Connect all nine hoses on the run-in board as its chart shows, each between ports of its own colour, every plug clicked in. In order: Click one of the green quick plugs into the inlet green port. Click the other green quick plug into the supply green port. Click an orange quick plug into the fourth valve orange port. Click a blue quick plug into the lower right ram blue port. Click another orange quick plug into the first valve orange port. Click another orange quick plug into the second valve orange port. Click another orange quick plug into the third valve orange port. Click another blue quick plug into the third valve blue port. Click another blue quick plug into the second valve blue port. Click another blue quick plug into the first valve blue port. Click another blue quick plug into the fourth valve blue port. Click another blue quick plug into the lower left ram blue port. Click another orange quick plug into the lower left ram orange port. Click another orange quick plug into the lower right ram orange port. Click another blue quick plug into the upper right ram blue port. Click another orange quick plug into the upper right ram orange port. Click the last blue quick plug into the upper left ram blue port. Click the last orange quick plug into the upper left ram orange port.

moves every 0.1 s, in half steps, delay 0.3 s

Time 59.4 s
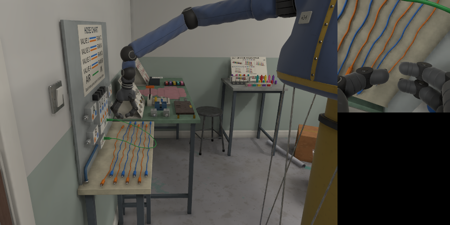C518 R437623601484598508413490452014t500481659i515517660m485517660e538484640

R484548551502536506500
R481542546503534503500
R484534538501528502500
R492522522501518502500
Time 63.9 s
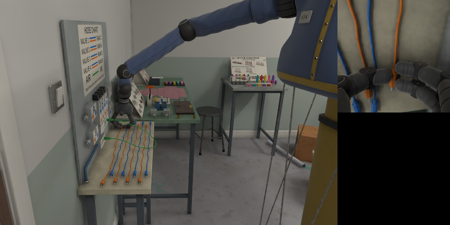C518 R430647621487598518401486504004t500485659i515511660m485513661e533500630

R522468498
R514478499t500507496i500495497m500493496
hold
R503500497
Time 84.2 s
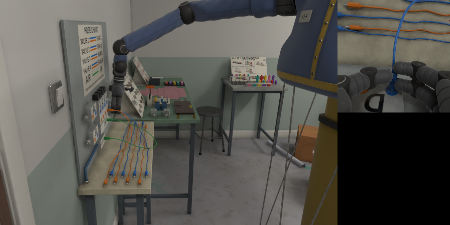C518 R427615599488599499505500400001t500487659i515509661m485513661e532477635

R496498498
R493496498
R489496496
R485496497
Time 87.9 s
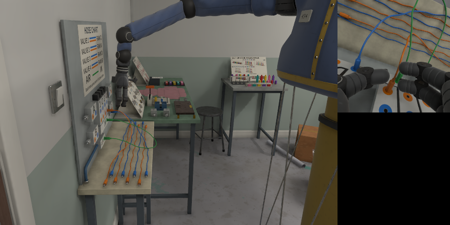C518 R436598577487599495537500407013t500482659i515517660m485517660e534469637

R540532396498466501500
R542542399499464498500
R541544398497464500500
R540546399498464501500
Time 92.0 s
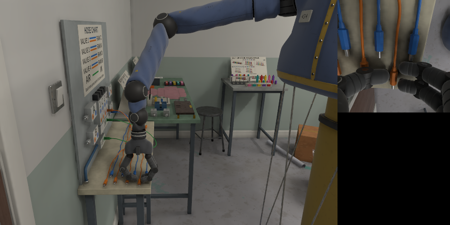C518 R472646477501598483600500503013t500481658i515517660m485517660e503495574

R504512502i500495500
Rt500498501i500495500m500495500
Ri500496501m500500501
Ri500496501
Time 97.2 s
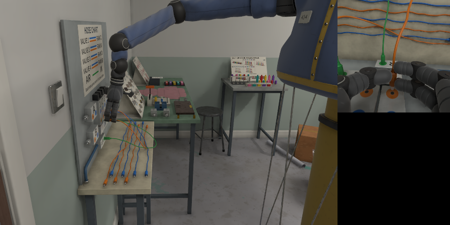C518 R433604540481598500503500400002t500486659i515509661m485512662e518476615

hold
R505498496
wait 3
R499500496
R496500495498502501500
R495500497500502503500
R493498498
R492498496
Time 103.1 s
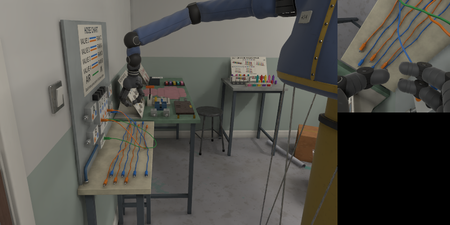C518 R449605605490598516419501441013t500482659i515517660m485517660e544477646

R515590534500538500500
R510588528500536500500
R510578522500532500500
R509564518500526500500
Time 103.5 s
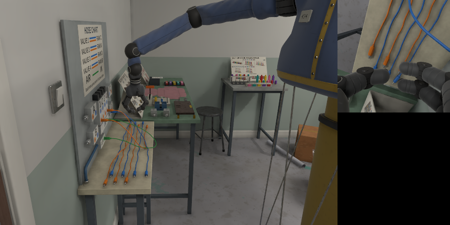C518 R453621618497598518406503467013t500482659i515517660m485517660e544483646

R509544511500518500500
R508528507500512500500
hold
R504502499
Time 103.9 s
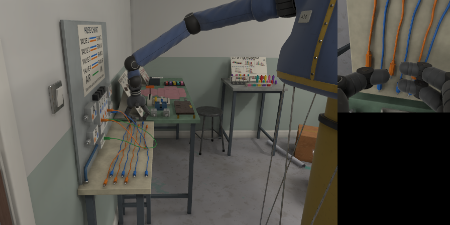C518 R454638624502598518401504490013t500482659i515517660m485517660e541492641

hold
hold
R503502500500500503500
R504506502501502504500
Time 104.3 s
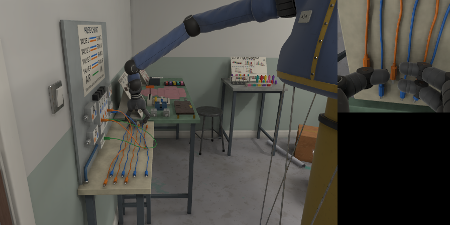C518 R455642625503598517400504495013t500482659i515517660m485517660e541494640

R505510503501502504500
R503512503499502506500
R501514502
R504516499
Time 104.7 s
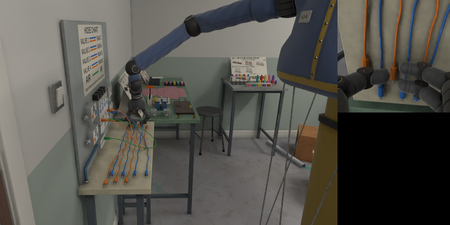C518 R455643625501598518400501496013t500482659i515517660m485517660e542494641

R503516497
R504514499
R503512497
R504510499
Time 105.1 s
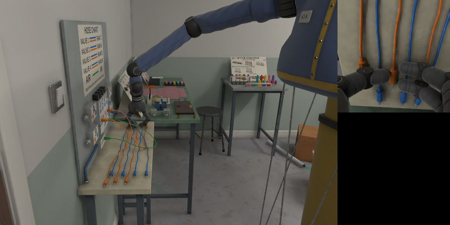C518 R455646626499598517400500497013t500482659i515517660m485517660e542496641

hold
Rt500504500i500497501m500495500
hold
Rt500504500i500500501m500495500
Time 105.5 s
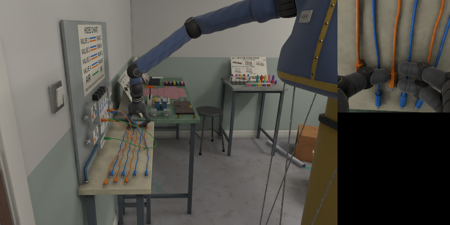C518 R454648626499599517400499497013t500482658i515517659m485517660e542497641

Rt500504500i500502501m500499500
Rt500502499i500499501m500498499
hold
R506500498m500497499
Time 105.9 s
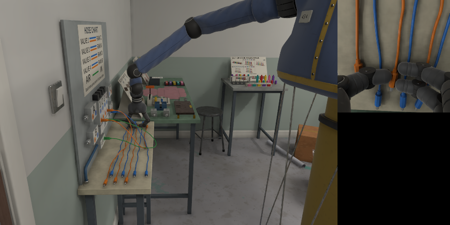C518 R454648626499599517400499497007t500486658i515516658m485514660e542497641

R506488498e476510473
R506478498t500502499i500498500
R503470497i500498499m500496498
R506470498t500503498i500497499
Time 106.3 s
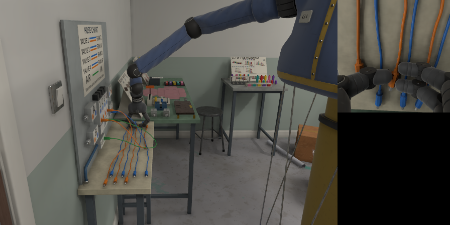C518 R454647626499599517400499497006t500486658i515515659m485513660e542496641

R503466497t500504498
R503474497i500497499m500495498
R503486497t500505498i500497499
Rt500506497m500494497
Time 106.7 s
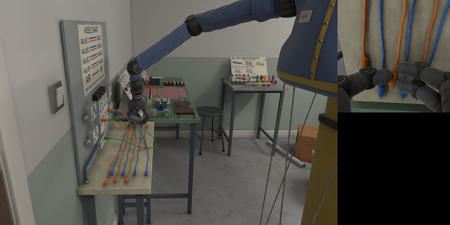C518 R455642626499598517400499497005t500486658i515514659m485513660e543493643

Ri500496499m500493497
Rt500507496
R503496497500498500500i500496498m500492496
R503486495500494500500t500508496i500496498m500491496
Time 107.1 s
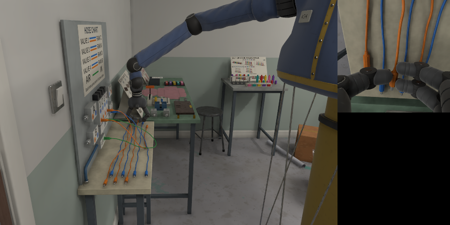C518 R454639626499598517400500497004t500486658i515513659m485514661e544492644

R501472489500488500500t500508495i500495497
R501452482500478500500
R498434476500468500500t500509495i500494497m500489495
R499424470500464500500t500510494e493476498
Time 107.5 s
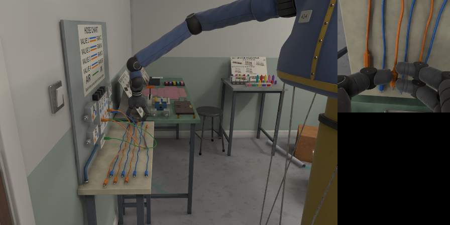C518 R454636625498598517400500492003t500487658i515512659m485514661e544490645

R498420468500462500500m500489494e493474498
R497418467500460500500t500511493i500493496m500488493e493476498
R496424463499460498500
R494434454499460498500t500512493i500492496m500487493
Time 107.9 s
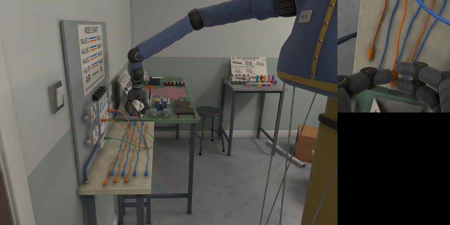C518 R453621620493598516406499467003t500487659i515512659m485514661e548483649

R491444441499460498500
R489454429500460500500t500513492i500491495
R486464422500462500500
R486468419499462498500t500514491m500485492e460500466
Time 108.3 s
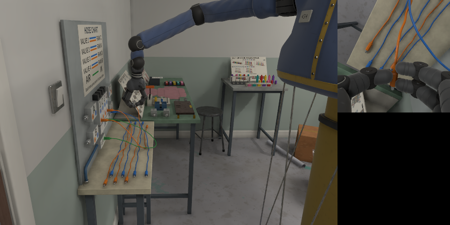C518 R451607610489598513419498441003t500487659i515512660m485514661e549477650

R486474419499460498500e457500463
R485482414499460498500t500515490i500490494e453500458
R485490414497460500500
R484496413497460500500t500516490i500489494m500484491
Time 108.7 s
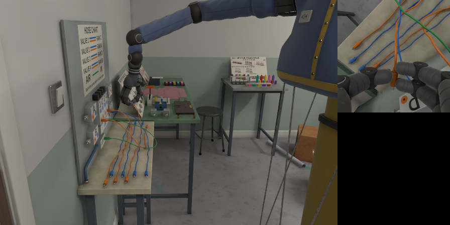C518 R448601596486599509437498423003t500487659i515512660m485514661e546476648

R485496414498462501500
R486498412498462501500
R487500413499460498500m500483491e454512449
R485504414499460498500t500518488i500487492m500482490e455510447
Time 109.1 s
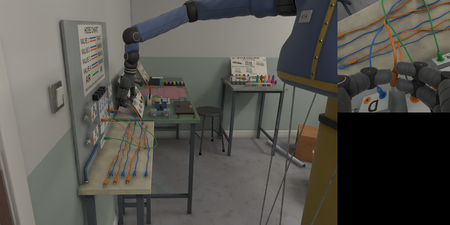C518 R443599576484599503465497406003t500487659i515512660m485514662e537474639

R486510422498462501500e455512447
R484520438498466501500m500481489e462520453
R482524455498472501500t500516489i500488493m500483490
R477516475497482500500t500518487i500487492m500481489
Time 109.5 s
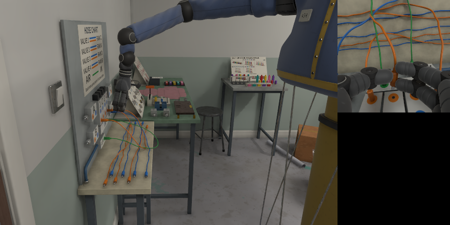C518 R440599561484599499490497401003t500487659i515512660m485514662e531474633

R478512489500492500500t500518488
R483506495500498500500t500515491i500489494m500484492
R491500495t500513491i500491494m500485492
R497498497
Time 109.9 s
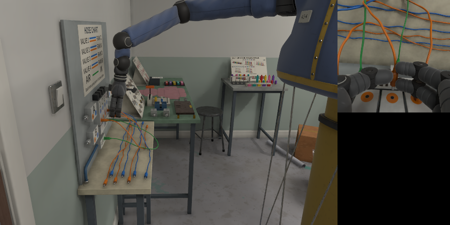C518 R435604553484599495507496400003t500487659i515512660m485514662e525476626

Ri500490494
hold
hold
hold
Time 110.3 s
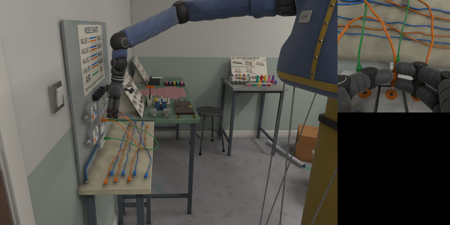C518 R433604552484599495508496400003t500487659i515512660m485514662e523476624

hold
R500500497500502503500
R497500497499502506500
R495498497501504507500
R492498496501504507500
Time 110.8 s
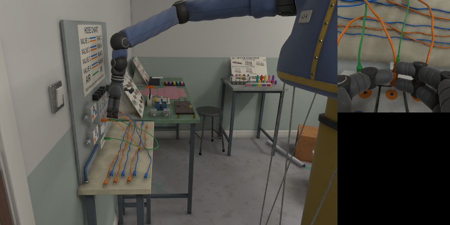C518 R433604552484599495508496400003t500487659i515512660m485514662e524476624

R492498496
R493500498
R492498496
R495498497
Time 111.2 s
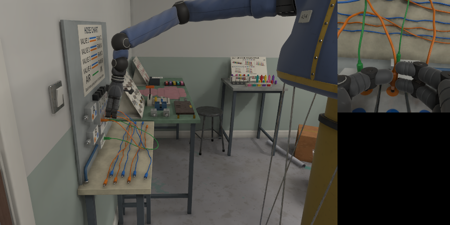C518 R431604552480598496505497400003t500487659i515512660m485514662e524477625

R497498497t500514491
Rt500516489i500488493m500483490
Rt500518488i500487492m500482490
Rt500518487i500486492m500481489
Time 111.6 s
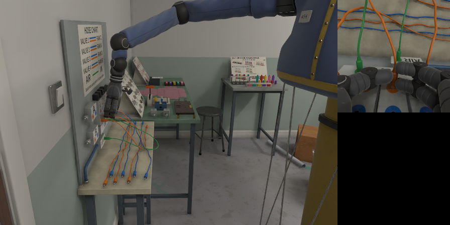C518 R429604552479598496505497400003t500487659i515512660m485514662e524477624

hold
R496498498
R490498498
R488498497
R488496497
R485496497
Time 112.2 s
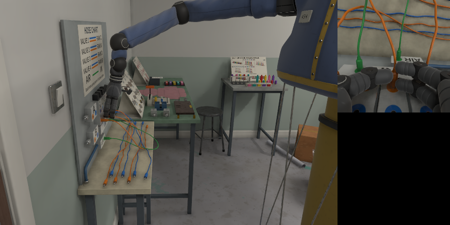C518 R428604552479598496505497400003t500487659i515511660m485514662e523477623

R482496497
hold
R489496496
hold
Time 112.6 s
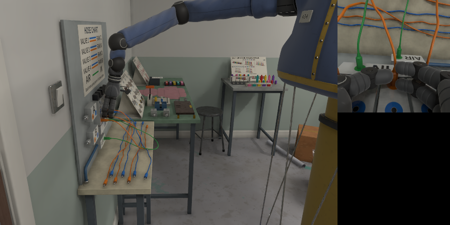C518 R427604552480598496506497400003t500487659i515511661m485514662e522478622

hold
R497496497
R503496497
R506496498t500513491i500491494m500486492
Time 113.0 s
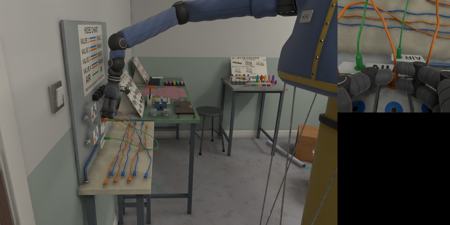C518 R427604552480598496506497400003t500487659i515511661m485514662e522478622

Rt500503496i500499497m500496496
Rt500495499i500505499m500502498
Rt500494500i500506500m500504498
Rt500493500i500506501
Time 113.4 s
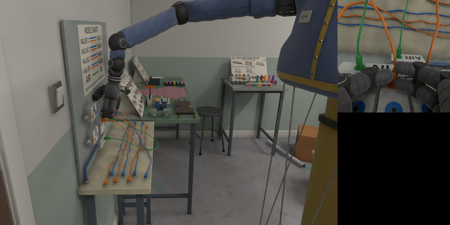C518 R427604552479598496505497400003t500487659i515511661m485514662e523478623

Rt500497500i500503501
Ri500501500m500501500
R503498497
R506488498e493504488
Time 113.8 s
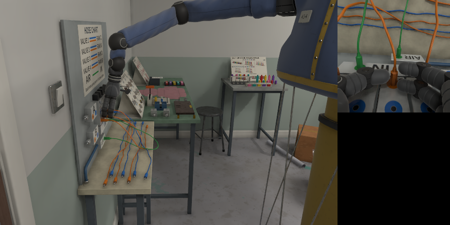C518 R427604552479598496505497400013t500481659i515517660m485517660e523477623

R512478498e492498491
R515478493500496500500
R520488487502490499500
R522488473502484499500
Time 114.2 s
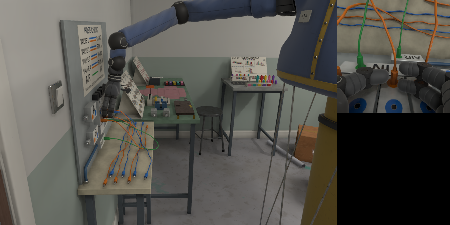C518 R427602552479598496505497400014t500481658i515517660m485517660e523477623

R527494458502476499500
R529494441502468499500
R531496429502462499500
R530498422502460499500e473508460
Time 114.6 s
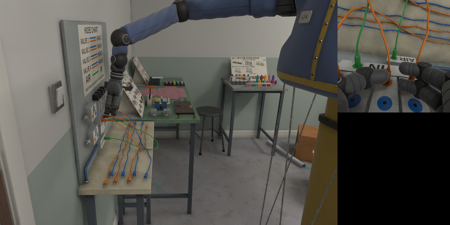C518 R431600549480598494514497401014t500481658i515517660m485517660e523474624

R530504422503460500500e472506456
R526510423503460500500e472512456
R524522427500460500500e472520453
R519536434502460499500
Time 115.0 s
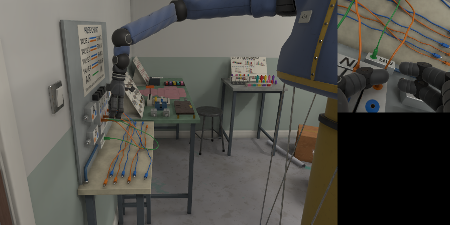C518 R436599534482598491540499409014t500481658i515517660m485517660e520474620

R512538434500460500500
R513554436501460502500
R510552438501462502500
R511554437501462502500
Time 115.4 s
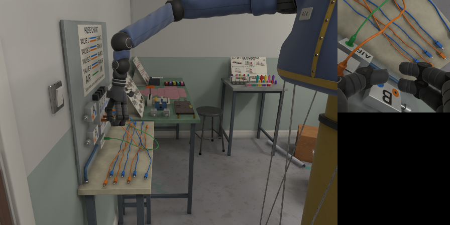C518 R441606518486598487568500427014t500481658i515517660m485517660e514475608

R510554438501460502500e472534436
R511554437501460502500e472534430
R510552438501460502500e476538432
R511550440501460502500e479538429
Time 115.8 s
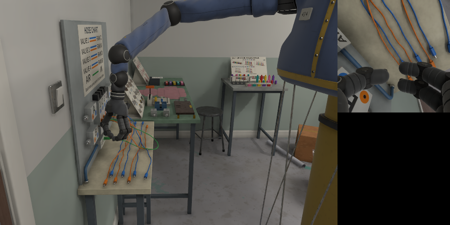C518 R442616507489598485584501446014t500481658i515517660m485517660e510479600

R514556440501462502500e482542430
R517554438501462502500e484542426
R518554439500462503500e485542427
R515546445500464503500
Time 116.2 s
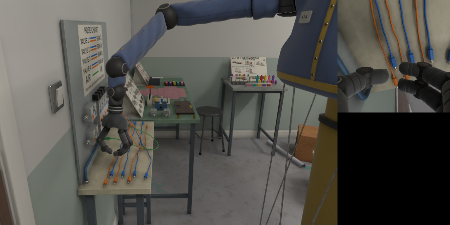C518 R444629492494598483597502476014t500481658i515517660m485517660e504485583

R513542456501470502500
R512528467501480502500
R509518480498488501500
R505506491498494501500
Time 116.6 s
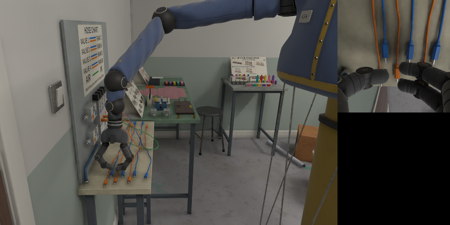C518 R446638482497598483600503500014t500481658i515517660m485517660e501488573

hold
R503498497
hold
hold
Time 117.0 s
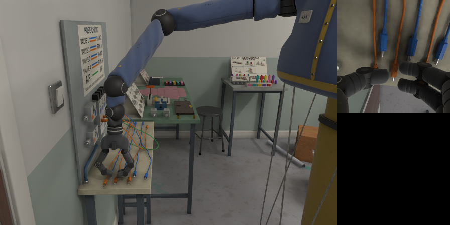C518 R447642479498598482600504508014t500481658i515517660m485517660e500491567

R502504496502502499500
R503506495
R504508492500504497500
R504510492500504497500
R504512492500504497500
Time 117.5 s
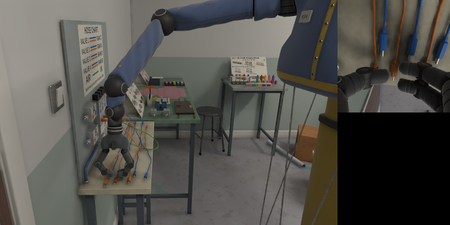C518 R447642478498598483600503508014t500481658i515517660m485517660e500491567

R505512493500504497500
R503510497
R503510497
R503510500
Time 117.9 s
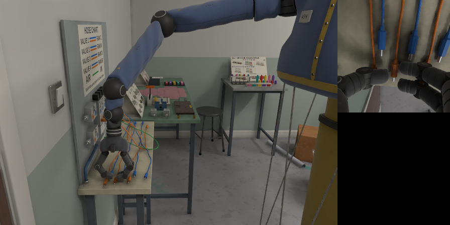C518 R447644477500598483600501505014t500481658i515517660m485517660e500494564

R504512499
R504498499t500500501
R504496499
hold
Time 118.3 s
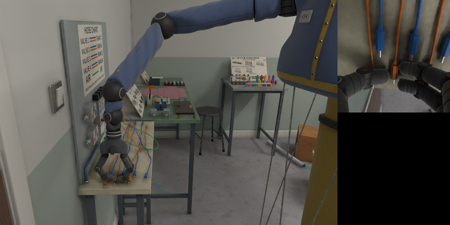C518 R447646477500598483600501504013t500482658i515517660m485517660e500495564

hold
hold
hold
R503500510
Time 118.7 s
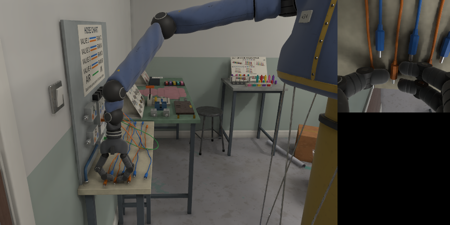C518 R447646477500598483600501504013t500482658i515517660m485517660e500495564

R503500520
R504508517
R502514506
R504514499
hold
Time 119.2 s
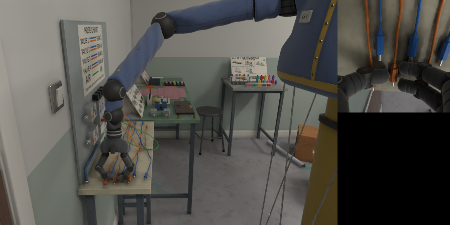C518 R448646479500599483600501504013t500482659i515517660m485517660e501495566

Rt500504500i500497501m500496500
Rt500505500m500495500
Ri500497502m500495500
Rt500504500i500497502m500495500
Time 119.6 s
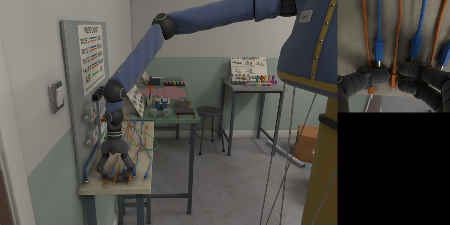C518 R448647480500599483600501504012t500482659i515516658m485517660e501495566

Rt500499500i500497502m500501500
Ri500496501
Rt500500499i500501501m500499499
Rt500504498i500499500m500495499
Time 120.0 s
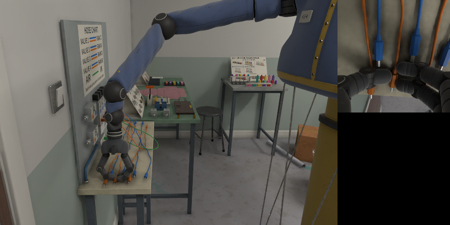C518 R448647480500599483600501504005t500486659i515513659m485514661e501495566

R503502497
R503490497
R503478497m500497498
R503470497t500504498m500497498
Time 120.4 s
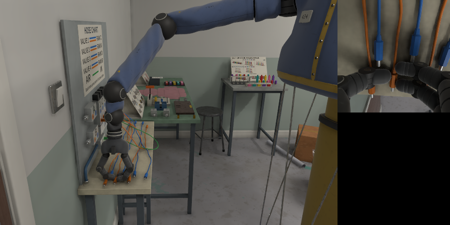C518 R448647480500599483600501504005t500485659i515511659m485514660e501495566

R504470499i500498499m500496498
R504470499t500505498
R504470499t500505497i500497498m500495497
R502480499t500506497
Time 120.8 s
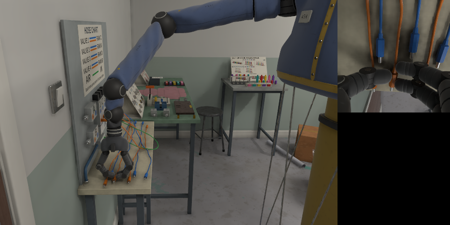C518 R447643480500598483600501504004t500486659i515512660m485513661e501492568

Ri500496498m500494497
hold
Rt500507496i500496498m500493496
R504498499
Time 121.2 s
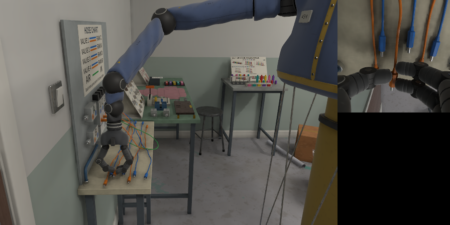C518 R448638480500598483600501504004t500486659i515512659m485513661e501490569

R504490502500504500500t500508496i500495498m500492496
R503478507500510500500
R501462517500516500500t500509495i500494497m500491496
R500448526502524499500e507486531
